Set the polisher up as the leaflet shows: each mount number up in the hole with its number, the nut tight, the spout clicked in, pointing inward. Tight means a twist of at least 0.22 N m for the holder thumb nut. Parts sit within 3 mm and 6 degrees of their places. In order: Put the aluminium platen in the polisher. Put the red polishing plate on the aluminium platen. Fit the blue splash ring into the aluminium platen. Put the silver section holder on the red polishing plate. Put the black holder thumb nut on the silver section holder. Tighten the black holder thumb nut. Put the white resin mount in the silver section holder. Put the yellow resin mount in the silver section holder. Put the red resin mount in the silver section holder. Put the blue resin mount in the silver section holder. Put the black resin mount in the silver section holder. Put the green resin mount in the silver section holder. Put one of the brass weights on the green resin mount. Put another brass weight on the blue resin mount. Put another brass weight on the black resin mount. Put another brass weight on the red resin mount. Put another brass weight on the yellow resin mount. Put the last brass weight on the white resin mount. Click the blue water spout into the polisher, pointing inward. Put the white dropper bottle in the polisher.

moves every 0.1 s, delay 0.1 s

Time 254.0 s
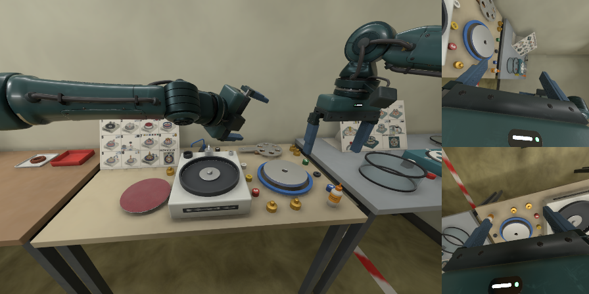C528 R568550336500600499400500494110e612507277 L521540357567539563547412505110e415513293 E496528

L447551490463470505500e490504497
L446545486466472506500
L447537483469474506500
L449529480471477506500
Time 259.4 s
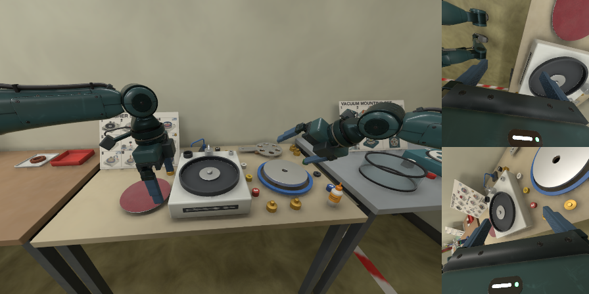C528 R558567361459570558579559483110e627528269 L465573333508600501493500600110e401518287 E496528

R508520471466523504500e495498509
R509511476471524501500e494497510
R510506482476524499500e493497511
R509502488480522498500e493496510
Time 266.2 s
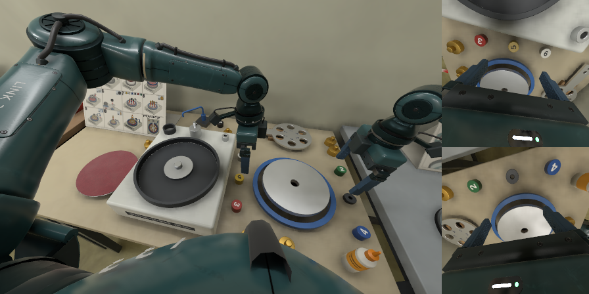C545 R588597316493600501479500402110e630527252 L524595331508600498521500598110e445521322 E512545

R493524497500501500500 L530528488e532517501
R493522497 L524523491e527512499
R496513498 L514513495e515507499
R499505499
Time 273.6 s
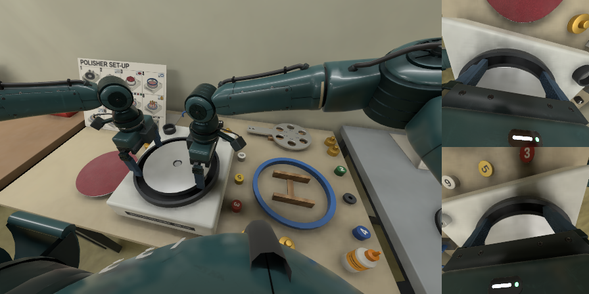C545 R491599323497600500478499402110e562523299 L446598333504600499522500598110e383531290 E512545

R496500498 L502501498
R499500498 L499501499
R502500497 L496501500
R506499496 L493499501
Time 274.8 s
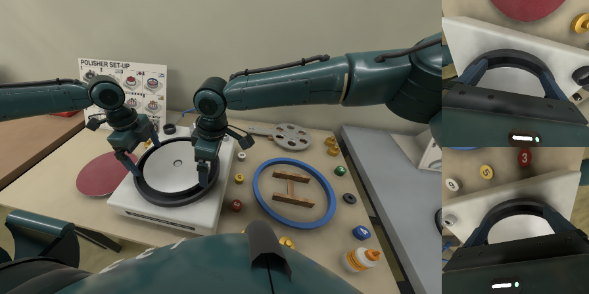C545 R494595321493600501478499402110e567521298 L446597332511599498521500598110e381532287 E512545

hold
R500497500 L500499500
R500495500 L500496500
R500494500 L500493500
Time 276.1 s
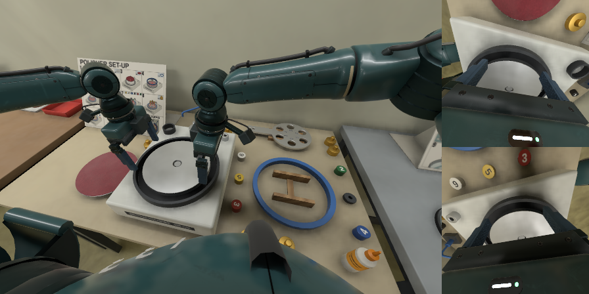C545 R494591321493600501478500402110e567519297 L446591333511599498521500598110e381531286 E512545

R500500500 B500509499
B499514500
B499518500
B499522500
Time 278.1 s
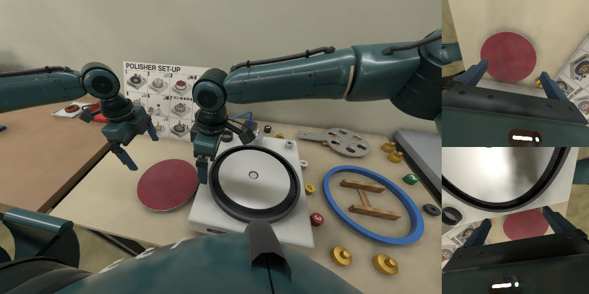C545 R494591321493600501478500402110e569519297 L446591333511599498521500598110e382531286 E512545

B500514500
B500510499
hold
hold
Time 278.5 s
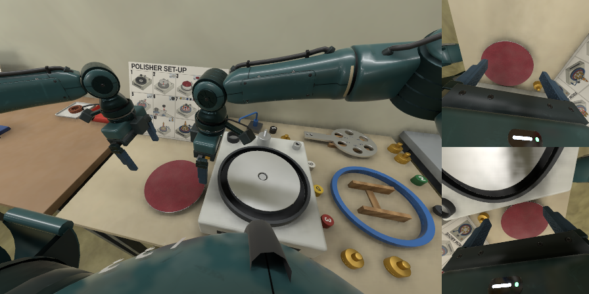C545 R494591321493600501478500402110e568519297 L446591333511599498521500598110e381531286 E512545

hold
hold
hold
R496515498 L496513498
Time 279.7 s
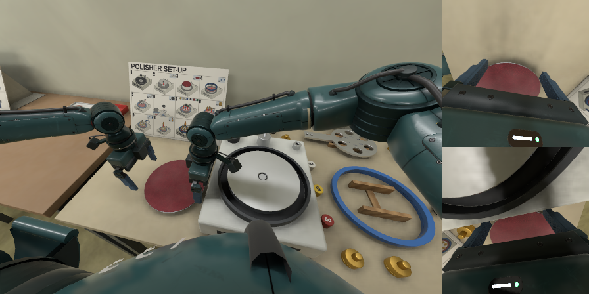C545 R489612319493600501480500402110e560530300 L439612330508600499520499598110e379537283 E512545

L500500500
R500500500
hold
R500505500 L501505500
R499514501 L502514500
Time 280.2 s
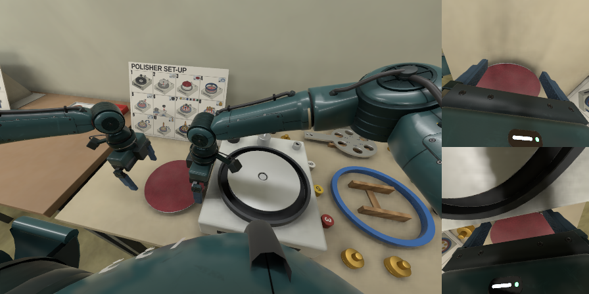C545 R489613319493600501480500402110e560530300 L439612330507600499520500598110e379537284 E512545

R498518502 L502518500
R498516501 L502516500
R497510501 L503510499
R495505501 L505505499
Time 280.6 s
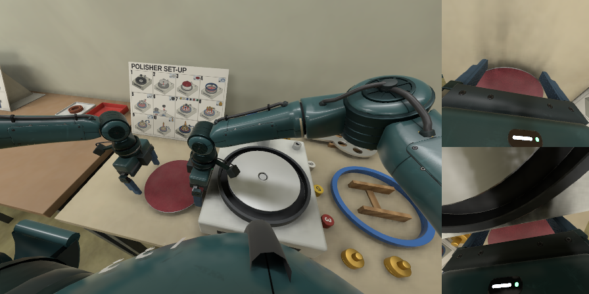C545 R488619319494600501480499402110e559534301 L440618330507600499520500598110e380538286 E512545

R494502501 L506502499
R494500501 L506501499
R494500502 L507500498
R491500503501501501500 L509500497
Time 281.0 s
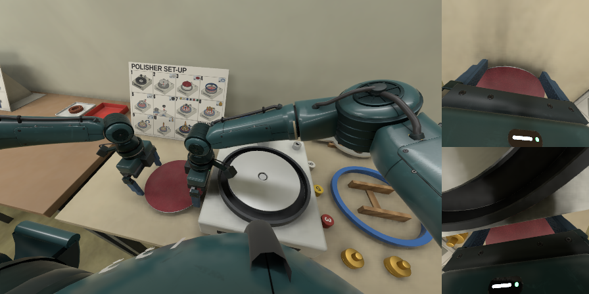C545 R487620319495600500480499402110e557536301 L441619330506600499520499598110e381538288 E512545

R490499503 L510499497e504497505
R490497502 L510498497499500497500e502496503
R490494502 L510494497
R489489502 L510490497
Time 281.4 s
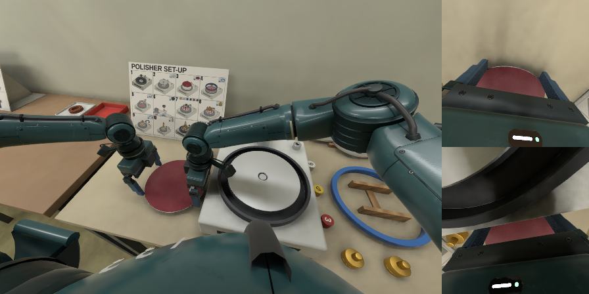C545 R487620320497600500481499402110e555536301 L441619330505600500520499598110e382537289 E512545

R488482502 L509484497
R488476501e498486499 L508478496
R488471501e500482498 L509472496
R489466501 L509468496
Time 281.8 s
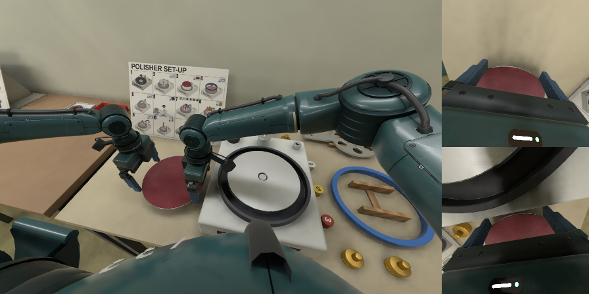C545 R486613320497600500481500402110e556532300 L441612330504600500520499598110e381536287 E512545

R491462502 L512464497
R494459501 L515462496
R498459500 L519462495e503487503
R503460499 L523462495
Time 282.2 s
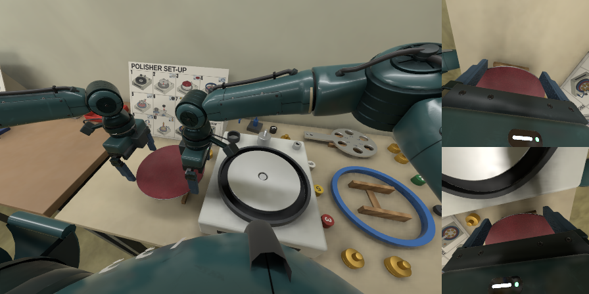C545 R488598320498600500480500402110e558525299 L443597329504600500520499598110e380533285 E512545

R508462499e519478493 L528464494
R512464498 L532467494
R516468497 L536470493
R520472497 L540474493
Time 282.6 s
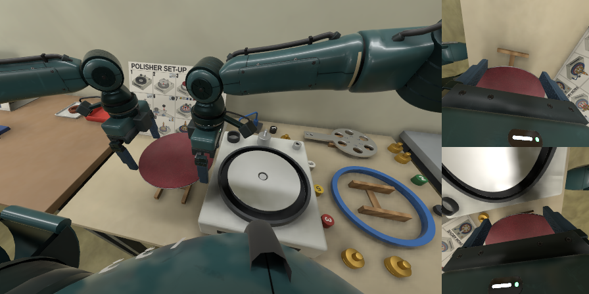C545 R496584319498600500480500402110e566516296 L451583328504600500520499598110e383527289 E512545

R523477497 L544479493e522479521
R525482497 L546483493
R527486496 L548488492
R528491496e534497485 L549492492
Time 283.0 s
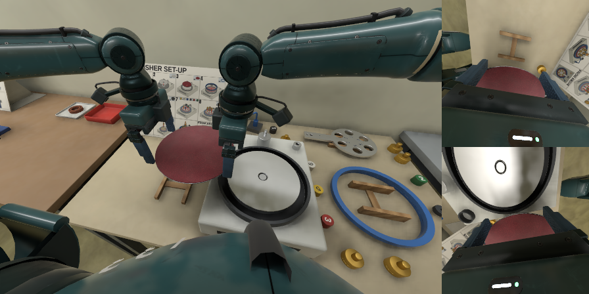C545 R510577317498600500480500402110e580512292 L465575326503600499520500598110e392520297 E512545

R529495497e533498484 L550496492
R529499497 L550500493
R528503496 L549504493
R528507496 L549508492e534493518
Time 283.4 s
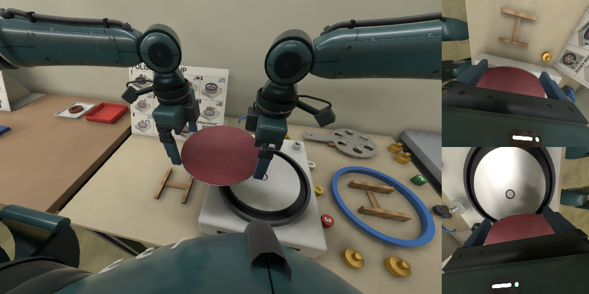C545 R527576315497600500480500402110e595511286 L482575324503600499520500598110e405514306 E512545

R527511497501501504500 L548511493
R525514497 L546514493
R522517498 L543517493
R519518498e520511485 L540518494
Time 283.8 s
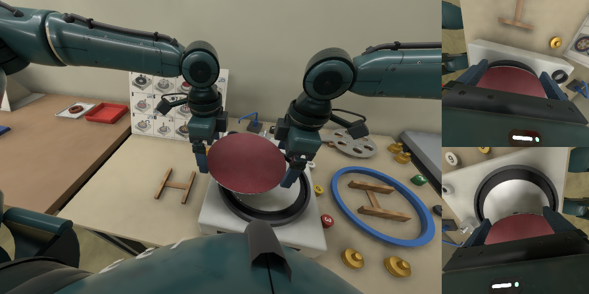C545 R542582313497600500480500402110e608516278 L497581322503600499520500598110e419513314 E512545

R514518498 L535518494
R509517499 L530517495
R505515500 L526515496e518505506
R502513501 L523513496
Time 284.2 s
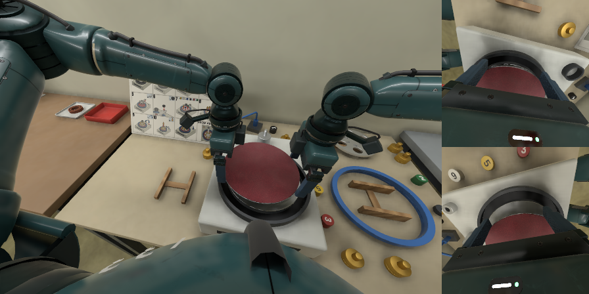C545 R551590311497600500480499402110e615520273 L506589321503600499520500598110e430516318 E512545

R498509501 L519508497
R493504501 L514503497
hold
hold
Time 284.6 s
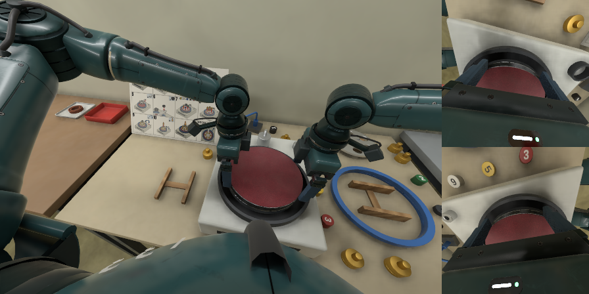C545 R554594311497600500480500402110e617523271 L509593321503600499520500598110e435517320 E512545

hold
R489501502500501505500 L510500497499500496500
R489504502 L510503497498500496500
R490505502500501505500 L511504497
R490504502 L511503498
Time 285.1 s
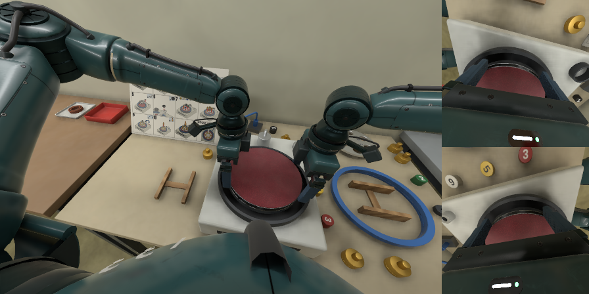C545 R554595311497600499480498402110e617523272 L509594321502600498521502598110e435518320 E512545

R490504502501501505500 L511503497
R489504502 L510503497499499495500
R490502502 L511502497
hold
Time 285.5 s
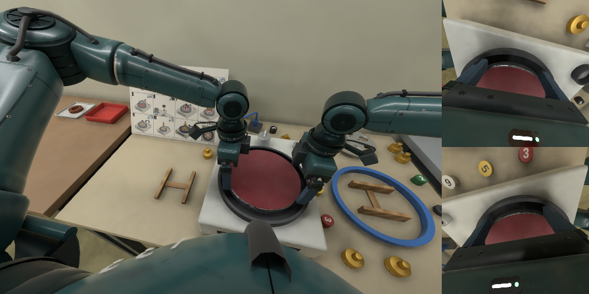C545 R554597311497600499480498402110e617525272 L509596321503600498521502598110e435519321 E512545

hold
hold
R493501501 L507499498
R497501500 L503499499
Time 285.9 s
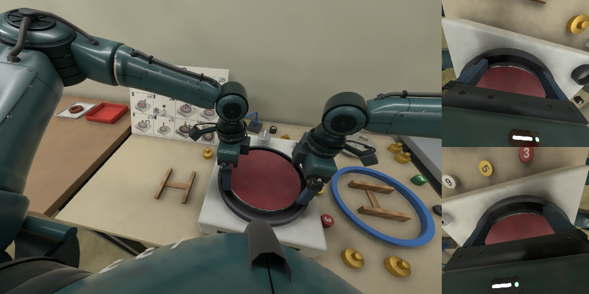C545 R554597311496600500480499402110e617525272 L509597321503600498521501598110e435519321 E512545

R500501499 L500499499
R502501499 L498499500
R506499498 L495498501
R507495498 L493495501
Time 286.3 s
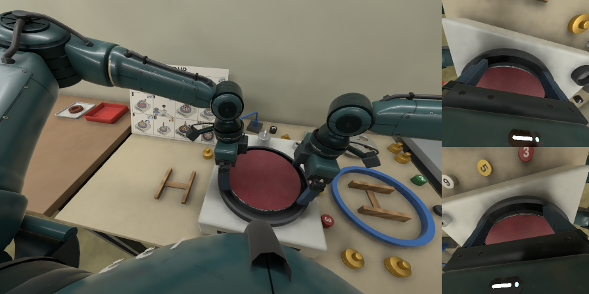C545 R555597311493600500479498402110e619525270 L508596321506600497520502598110e433520320 E512545

R505483499e503491493 L495483501
R502473500e501487494 L498473501
R500479500e500490496 L499479500
hold
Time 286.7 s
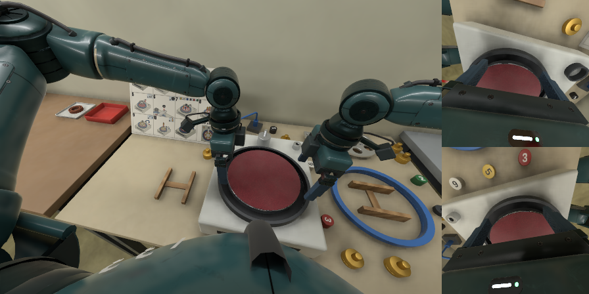C545 R556590311493600500479498402110e620523267 L507589321507600497520502598110e430517319 E512545

hold
hold
hold
R500500500 B502496500
B504491500
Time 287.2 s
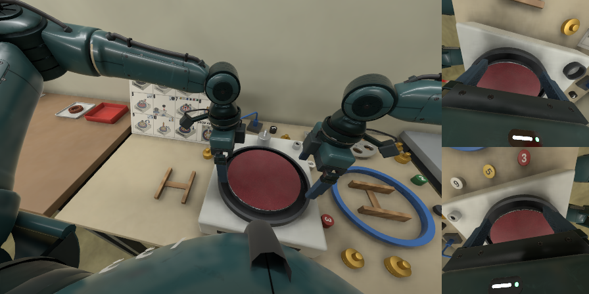C545 R556589310493600499479498402110e620522267 L506588321507600497520502598110e429516318 E512545

B507484500
B510478501
B513472501
B515469501
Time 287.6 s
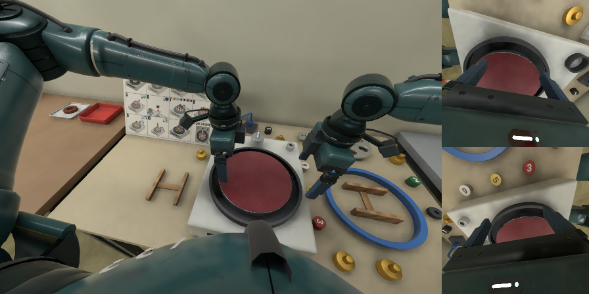C545 R556589310493600500479498402110e619522267 L507588321507600497520502598110e428516318 E512545

B516466501
B517465501
B517465501
B516466501
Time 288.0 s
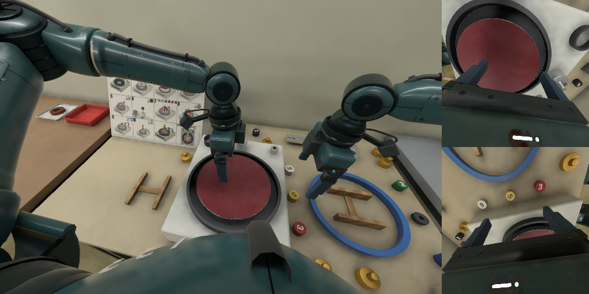C545 R556589310493600499479498402110e618522267 L506588321507600497520502598110e427516318 E512545

B515468501
B513472500
B511477500
B508483500
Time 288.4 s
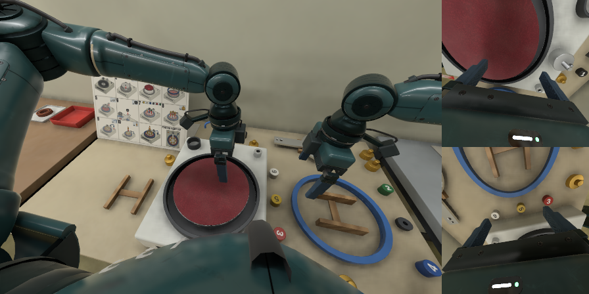C545 R556589310492600499479498402110e619522267 L506588321507600497520502598110e428516318 E512545

B505489501
hold
hold
hold
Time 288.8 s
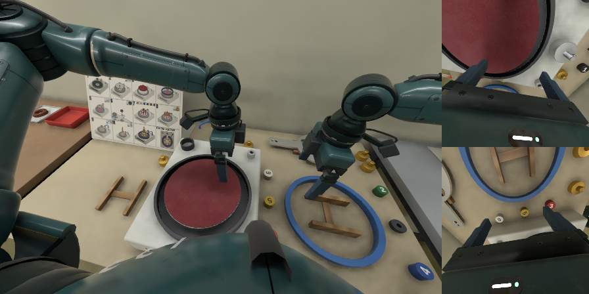C545 R556589310492600499479498402110e620522267 L506588321507600497520502598110e429516318 E512545

R516507495 L518502494 B500499500
R533515490 L537505487
R546520485 L546509483
R548520484501500500500 L543512485501500500500e546501503
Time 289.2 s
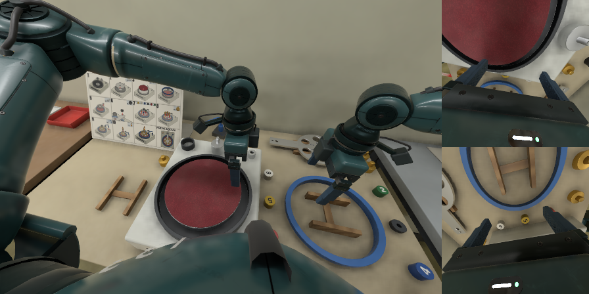C545 R565593308492600499479498402110e624524262 L516589318507600497520502598110e436517320 E512545

R549521484 L539515486
R550521484e516514457 L539518486501501499500
R551521484e513513457 L538522487
R550520485501500499500e509514460 L535524488
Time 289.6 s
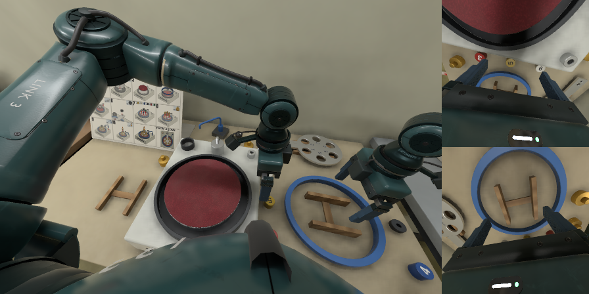C545 R586602301492600500479498402110e633531244 L533596312507600498521501598110e455519321 E512545

R550520484e506514462 L531526489
R549520484e504513464 L527527490
R544517486e502510471 L521526492501500499500
R535514489 L515523495
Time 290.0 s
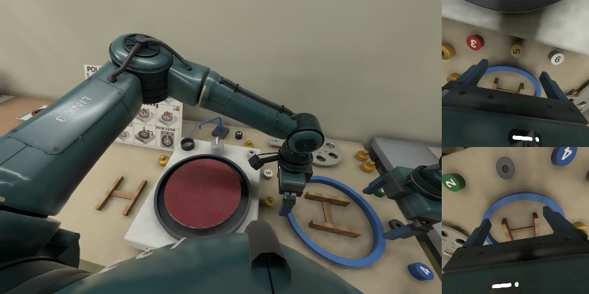C545 R607610294492600501479499402110e636537227 L546607307507600498521501598110e470526319 E512545

R520508494 L508514498
L503505499
L500500500
hold
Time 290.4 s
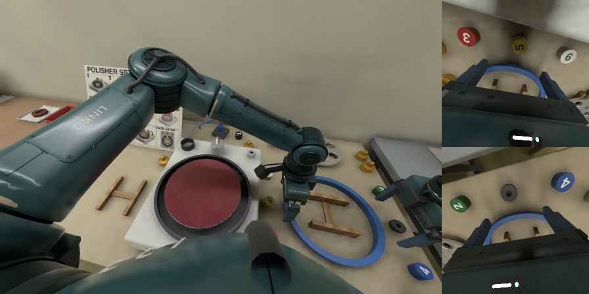C545 R614613292493600501479499402110e637539221 L549613306508600499521500598110e475530318 E512545

hold
hold
hold
R499500501 L500500501
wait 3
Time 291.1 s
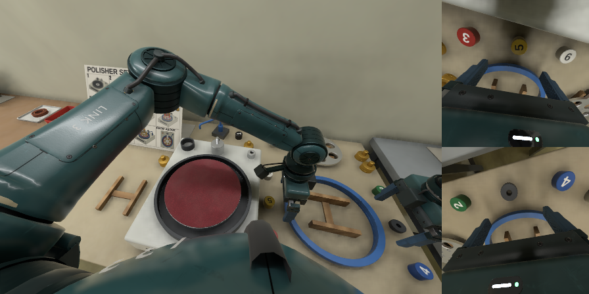C545 R614613292493600501479499402110e637539221 L549613307508600499521500598110e475530318 E512545

R500509500 L500509499500500501500
R499518500500501499500 L501518499
R499519500 L503520499
R498514501 L503514499
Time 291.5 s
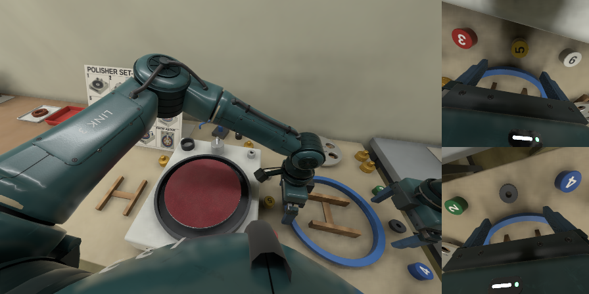C545 R613618292494600501478499402110e637540223 L549617306507600499521500598110e476533318 E512545

R497508501 L504508499
R495503501 L505503499
R494501501 L506501499
R494500501 L506500498
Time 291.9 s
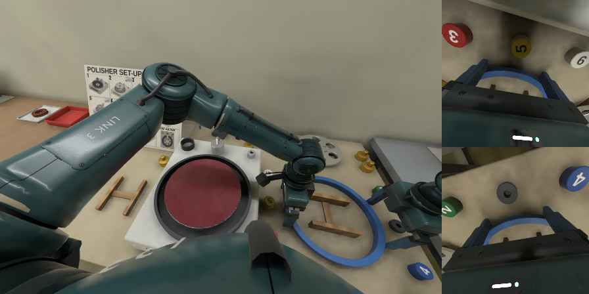C545 R612621293494600501478500402110e637540225 L551620306507600499521500598110e478536317 E512545

R493500502 L506500499
R491500502 L508500498
R491498502 L509498497
R491496502 L509496497
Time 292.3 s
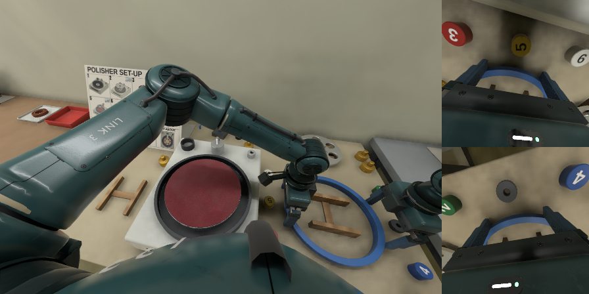C545 R612621293496600500479499402110e637540226 L551620306504600499521500598110e480536317 E512545

R491492502 L509492497
R491487501 L508486497
R490482501501501504500 L508480497499500496500e498488500
R488477501501502504500 L506475498499501496500e497484500
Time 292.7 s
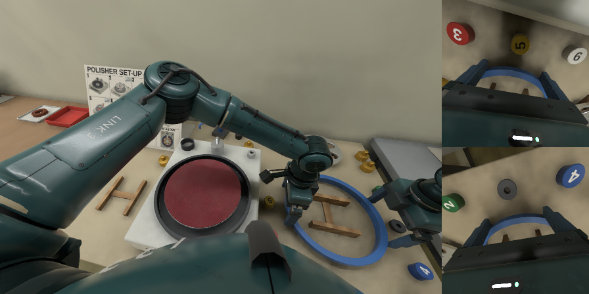C545 R611617293496600500479500402110e637539225 L551617306503600499522500598110e480535317 E512545

R484473501 L502472499499501496500
R479471500501503503500 L498469500499502496500
R472469500501503503500 L491467501499502496500
R466469501501503504500e499491506 L485467501499502496500
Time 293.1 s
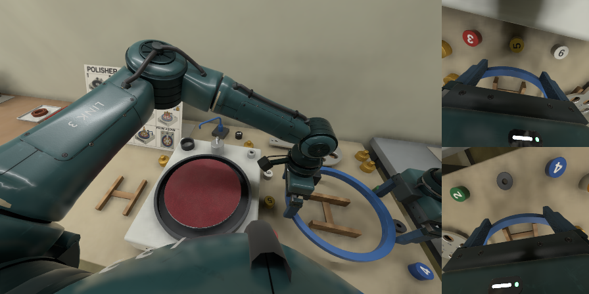C545 R608606292497600501476500403110e637538223 L548606307503600499525500597110e476528317 E512545

R461471501501503504500e499490512 L480470501499502496500
R457474501501503504500e499489515 L477472501499503496500
R455478501501503504500e498488519 L474475501
R453480502501503503500 L472478502498502496500
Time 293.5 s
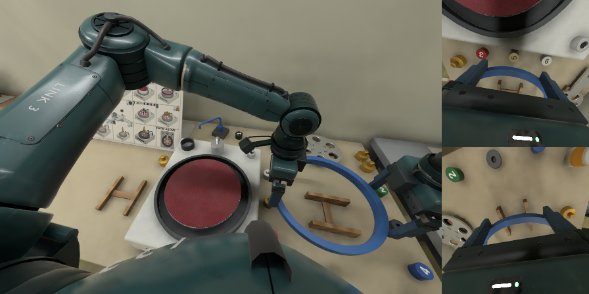C545 R595596292497600501472500404110e636535227 L535595310503600500528500596110e463520320 E512545

R451482502501504503500 L471482502498503496500
R450484502502504504500 L470483502499503496500e460491499
R450487502502503504500 L469486502499502496500e459492497
R449489503502503504500 L469487502498502496500e459496496
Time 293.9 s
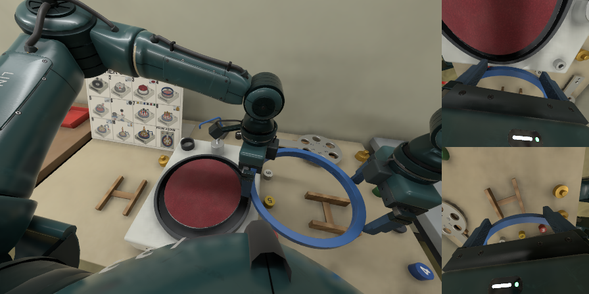C545 R578589292497600501468500405110e634529238 L519588312503600500533499594110e447516320 E512545

R449491504502503504500 L468490502498502496500e458500494
R449492504502503504500 L468491502498502496500e458501492
R448493503502503504500 L467493502498503497500e458503490
R448495504502504505500 L467495502498503497500e458504488
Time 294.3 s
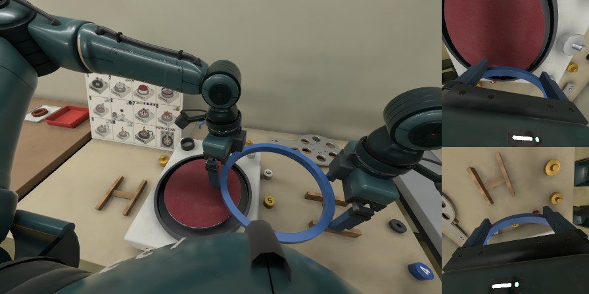C545 R560586292498600500464500407110e628522254 L502585315503600499537500593110e429514317 E512545

R448497504502503504500 L467498502498502496500
R449498505503503504500e468486537 L467499502499502496500
R448500505503503504500e465488536 L466500502499502497500
R450502505502503504500e464491533 L468502502498502497500
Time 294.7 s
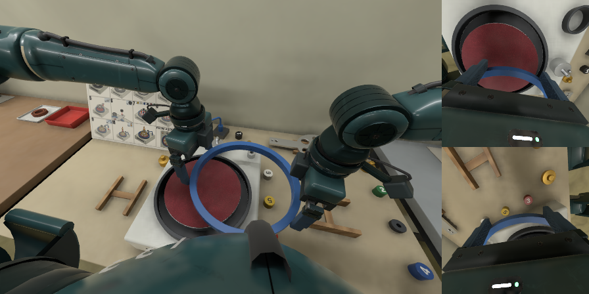C545 R542586292498600501460500409110e616516270 L485584317504600499541499591110e411517311 E512545

R453504505502503504500 L471504502498502497500
R456505505503503504500 L474505501498502497500
R461506505503503504500 L478507500498502497500
R466507505 L483509499498501497500
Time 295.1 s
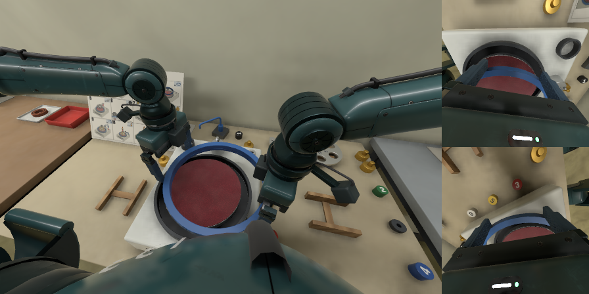C545 R526588292498600501456500410110e601513283 L470586319504600499544500590110e397522303 E512545

R472507505503502504500 L488510499
R477507505 L492509498498501497500
R484504505 L499506497
R489500505 L504502496
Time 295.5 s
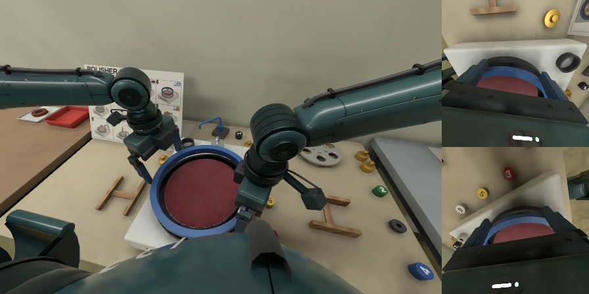C545 R518592292498600501454500411110e592514289 L463590321504600499546500589110e390526298 E512545

hold
hold
R492501505502500503500 L507504495
R492504505 L507508495497499496500
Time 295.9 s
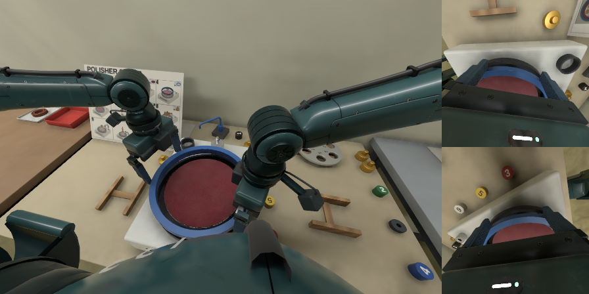C545 R518592292498600501454500411110e591515289 L463591321504600499546500589110e390526297 E512545

R492505505 L507509496
R492504506502500503500 L507507496
R493503505 L507505496
R493503505 L507505495e501499501
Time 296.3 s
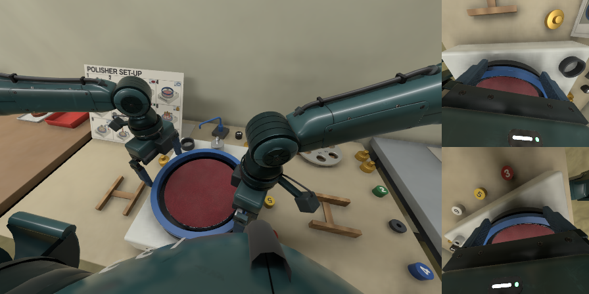C545 R518595292498600500454499411110e590516290 L463594321504600498546500589110e390528297 E512545

R492505505 L507507495
R492506505 L507508496
R493504505 L507505496
hold
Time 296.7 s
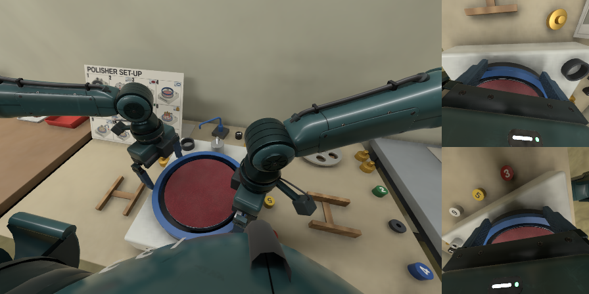C545 R518598292498600500454499411110e590518291 L462597321504600498546500589110e390528298 E512545

hold
R495501504 L504502497
R498501502 L502502499
R500501501 L499502500
R502501500 L497501501
